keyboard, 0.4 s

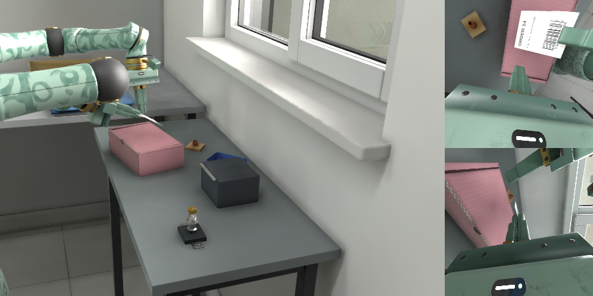R -228 441 1304, 77 41 49, 34 -91 22, 0. L -222 460 1396, 12 98 -18, -84 0 -54, 0. Base. Camera 1345, 1 38 92, 100 -4 0

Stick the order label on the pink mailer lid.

R> a5 f27 s3 x1
